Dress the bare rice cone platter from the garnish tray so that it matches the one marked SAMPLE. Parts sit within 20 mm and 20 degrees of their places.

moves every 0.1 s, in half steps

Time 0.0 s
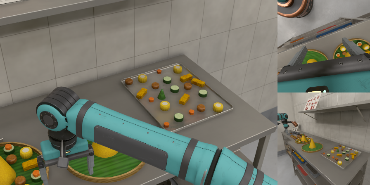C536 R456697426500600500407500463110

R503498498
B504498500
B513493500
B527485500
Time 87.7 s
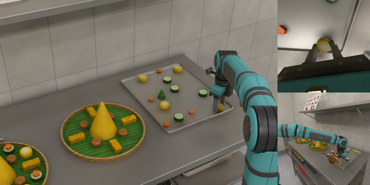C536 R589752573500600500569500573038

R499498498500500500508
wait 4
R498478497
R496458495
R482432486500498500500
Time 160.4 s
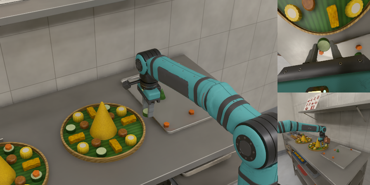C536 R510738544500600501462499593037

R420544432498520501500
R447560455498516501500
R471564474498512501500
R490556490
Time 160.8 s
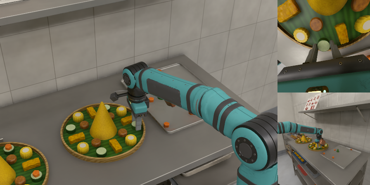C536 R501747537500600500471500596037

R498538497
R500520500
hold
R502500499
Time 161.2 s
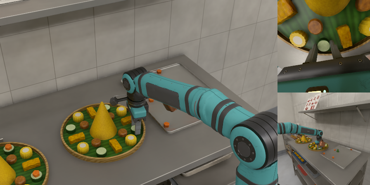C536 R501751537500600500472500596037

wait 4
R503498500
hold
hold
hold
R502498499500500500511
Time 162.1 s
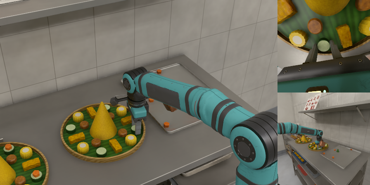C536 R501751537500600500472500596037

hold
hold
hold
R502494499
R504478499
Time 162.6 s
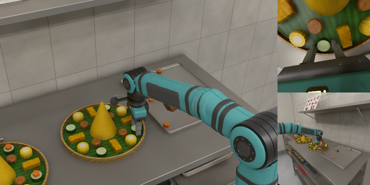C536 R501751537500600500472500596048

R507460500
R528446507500494500500
R553446515500490500497
R589464526500486500500
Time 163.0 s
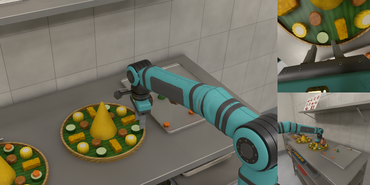C536 R506744539500600500468500595045

R614484533500486500497
R626498536500486500500
R621504535502486499497
R596504529502486499500
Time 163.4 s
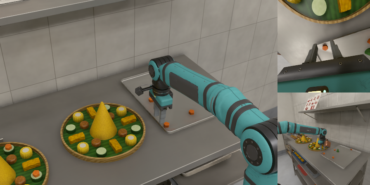C536 R526743544500600500460500592039

R569502519502486499497
R538500511
R518500504
hold
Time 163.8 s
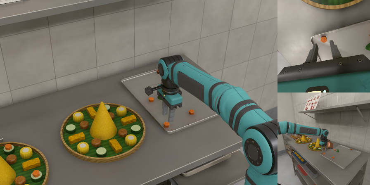C536 R533743547500600500456500590036

hold
hold
R500514497
R498528497
R498542497
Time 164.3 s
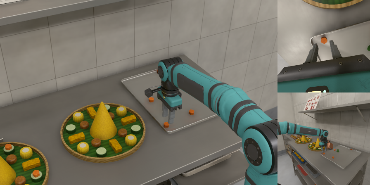C536 R533747546500600500456500590036

R499542498500500500497
R500534497
R500524497500500500497
hold
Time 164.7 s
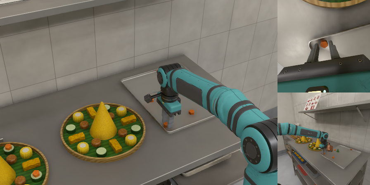C536 R533752546500600500456500590030

hold
hold
R502498499500500500497
hold
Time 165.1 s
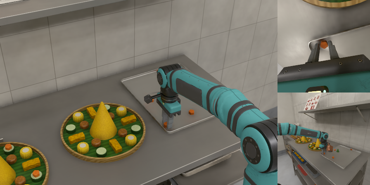C536 R533753546500600500456500590027

R502498499500500500497
hold
R502498499500500500497
hold
hold
hold
R499498498
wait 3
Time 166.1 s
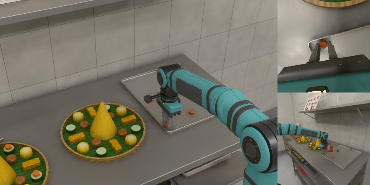C536 R532753546500600500456500590023

R500478497
R498460497501506502500
R482442493501520502500
R463438487500534500500
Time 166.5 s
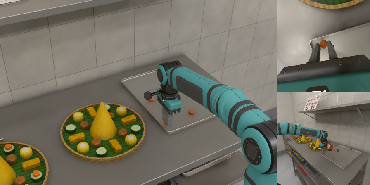C536 R532748546500600500459500591023

R433448477500544500500
R410458469500548500500
R395472466500550500500
R392478465500550500500
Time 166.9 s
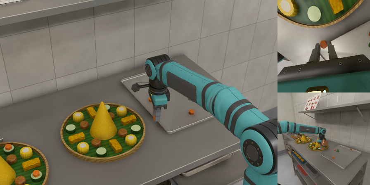C536 R521741543500600500481500598023

R399492468500548500500
R414504471498546501500
R440526480498538501500
R465542486498528501500
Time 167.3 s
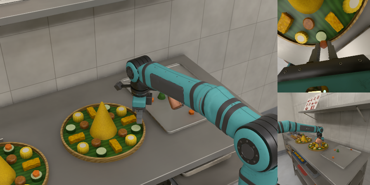C536 R504741538501600500512500599023

R485544493500516500500
R495534496
R502518499
R502508499
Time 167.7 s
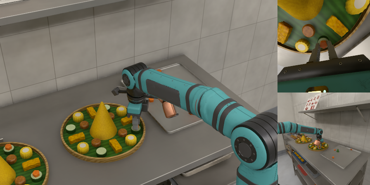C536 R501747537501600500519500598023

hold
hold
hold
R502498499501500502509
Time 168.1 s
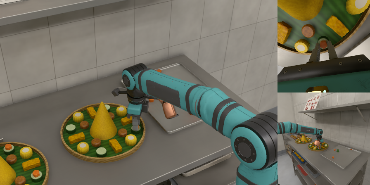C536 R501748537501600500518500598023

hold
hold
hold
R502494499
R502480499
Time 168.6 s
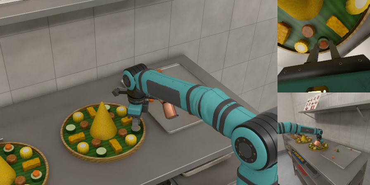C536 R501748537500600501519499598032

R504462499
R512440503
R526426511500500500504
R555432527
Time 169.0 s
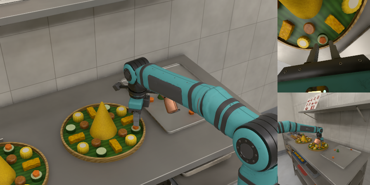C536 R503740538500600501519499598035

R583452541500498500500
R604476553
R614492557500498500500
R618502559
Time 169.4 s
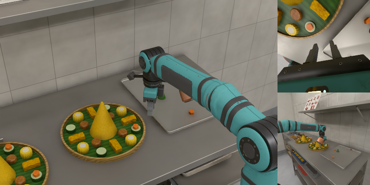C536 R518734545500600500518500598036

R620508561500498500500
R620510561
R620512561
R618512559
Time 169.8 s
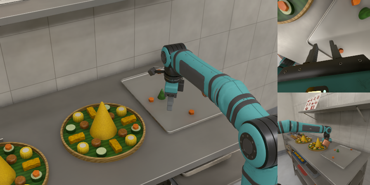C536 R538736556499600500517500599036

R617514558500498497500
R608520555
R592528547
R563532531502498499500
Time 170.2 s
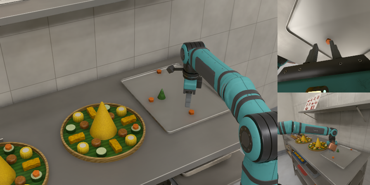C536 R556739565500600499516501599036

R533532515
R512522503
hold
hold
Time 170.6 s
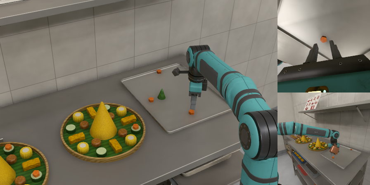C536 R560743567500600500515500599036

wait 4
R499498498
hold
hold
R499514498
R499528498
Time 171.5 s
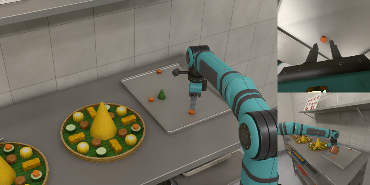C536 R560744567500600500515500599036

R499542498
R499542498500500500497
R500534497
R500522497500500500497
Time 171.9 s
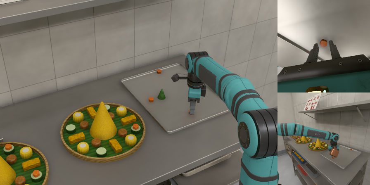C536 R560751567500600500515500599033

R500510497
hold
hold
R499498498500500500497
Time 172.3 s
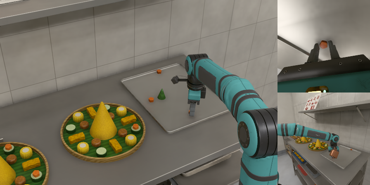C536 R560753567500600500515500599030

hold
R499498498500500500497
hold
R500496497500500500497
hold
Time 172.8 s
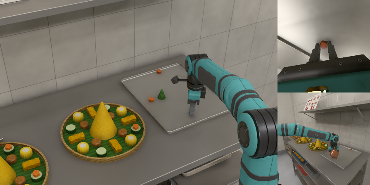C536 R560753567500600500515500599023

hold
hold
R499480498
R496458495
R482432486
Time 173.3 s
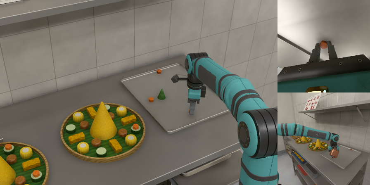C536 R560750567500600500515500599023

R461418471500502500500
R432428451
R408444433500502500500
R392464421500502500500
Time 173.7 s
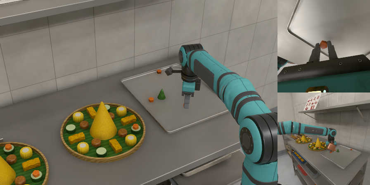C536 R550739561500600500516500599023

R385476416
R383484415500502500500
R383488415
R383492415500502503500
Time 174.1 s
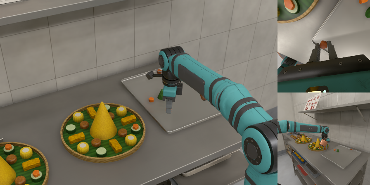C536 R531736547501600500517499599023

R383492415500502503500
R381492414
R381492414498502501500
R383492415498502501500
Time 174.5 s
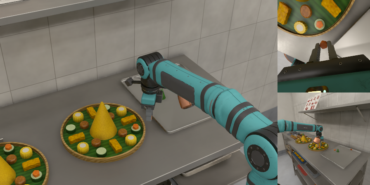C536 R511734533501600501518499598023

R383494415
R381494416498502501500
R381498416
R381502416498502501500
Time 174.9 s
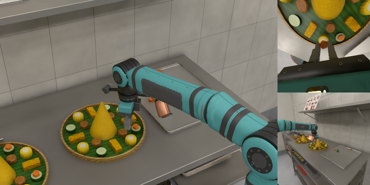C536 R491733520501600500520500598023

R384510417500502503500
R397526424500502503500
R414542437500502503500
R445558459
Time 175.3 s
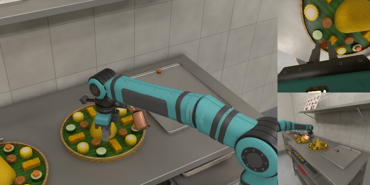C536 R473737507500600500521499598023

R471564477498502501500
R490552490
R498536497
R502518499
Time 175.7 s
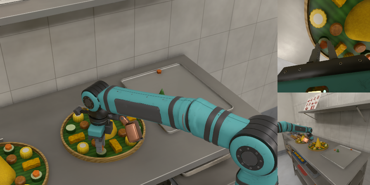C536 R469746505500600500522500598023

hold
hold
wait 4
R504498499
hold
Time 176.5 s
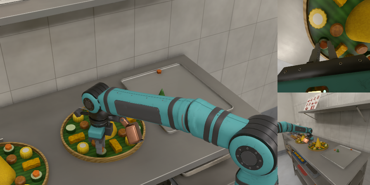C536 R469748505500600500522500598023

hold
hold
R502496499500500500509
hold
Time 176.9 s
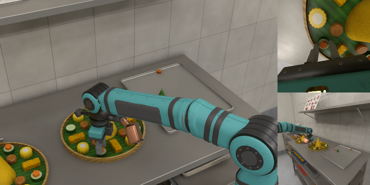C536 R470748505500600500522500598032

hold
hold
R503494500
R503478500
R505458504501502502500
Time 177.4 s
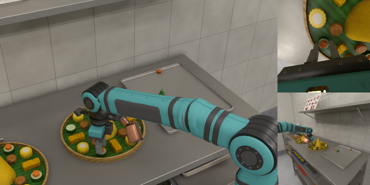C536 R470746505500600500522500598032

R518436521502506503500
R532428543502512503500
R553436575502516506500
R568456599502518506500
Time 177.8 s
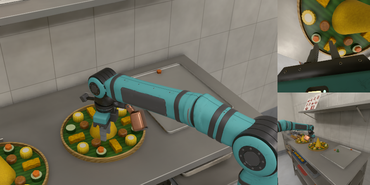C536 R475736513498600501528500596032

R578476616502518506500
R582488621502518506500
R582494624504518505500
R580498625504518505500
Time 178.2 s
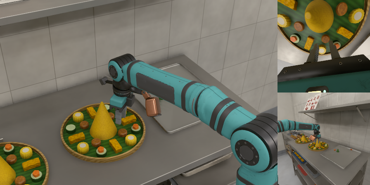C536 R488733533494600502538500593032

R577500625504518505500
R575502629504518505500
R572502631505518506500
R570504632505518506500
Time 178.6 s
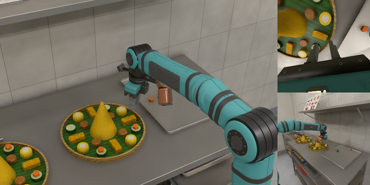C536 R500734554491600504547501588032

R566504633505518506500
R561504634505518504500
R557504634505518504500
R552504638505518504500
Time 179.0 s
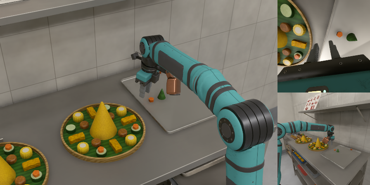C536 R511735577489599507556500583032

R551504639505518504500
R546504640506518505500
R545504641506518505500
R542504641506518505500
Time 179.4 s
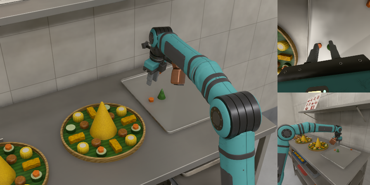C536 R519736600487599511564500577032

R537504641505518504500
R536506643505518504500
R533506642505516504500
R532508641506516505500
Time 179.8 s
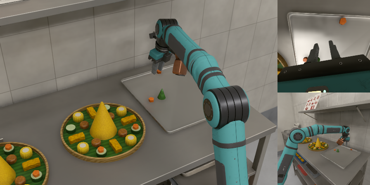C536 R525737624486598514571500570032

R530512635506518505500
R528518621506518505500
R518524589506518505500
R511528552505516504500
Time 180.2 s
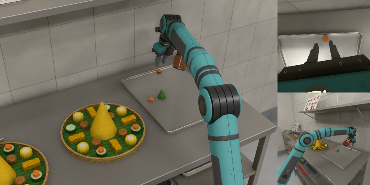C536 R529741644485597518578501562032

R503518520504512502500
hold
R499500498503502500500
hold
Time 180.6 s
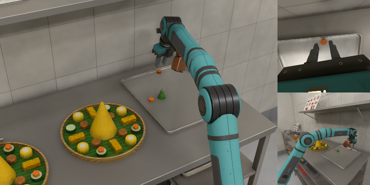C536 R530743645485597520581500559032

hold
hold
R499514498
R500528497
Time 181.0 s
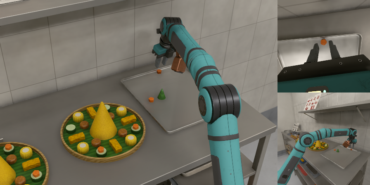C536 R530744645485597521580500559032

R500542497
R500542497500500500497
R500532497
R500522497
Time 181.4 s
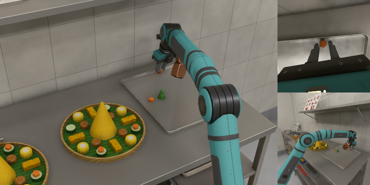C536 R530751645485597521580500559029

hold
R499502498
hold
R499498498500500500497
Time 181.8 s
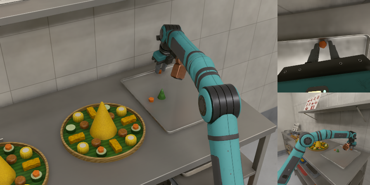C536 R530752645485597521580500559029

hold
R500496497500500500497
hold
R500496497500500500497
hold
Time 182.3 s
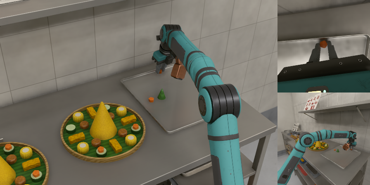C536 R530752645485597521580500559023

R499498498
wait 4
R498498497
R496498495
hold
R498498497
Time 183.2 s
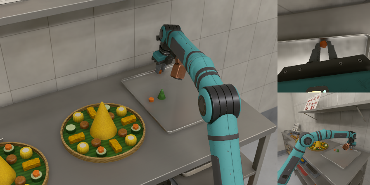C536 R529752645485597521580500559023

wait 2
R499480498
R496458495500496500500
R487430482500488500500
R473416463500478500500
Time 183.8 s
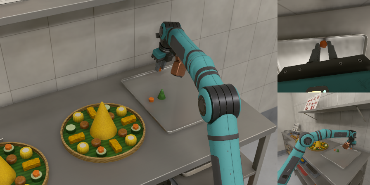C536 R529747644484597520579500561023

R451424434502472499500
R431442410502470499500
R418462392500468500500
R412474384500468500500
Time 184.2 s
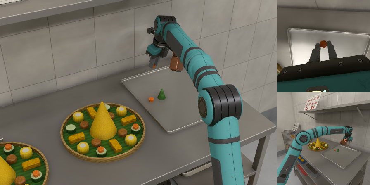C536 R519737632481597518568499573023

R412484384498468501500
R412486384500468500500
R412488384500468500500
R412488384500468500500
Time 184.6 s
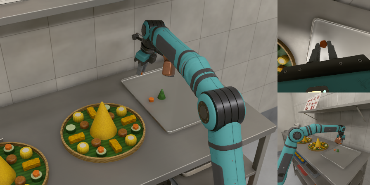C536 R504735613479597514553499585023

R412490384498468501500
R412490384498468501500
R414492384498468501500
R414494384500468500500
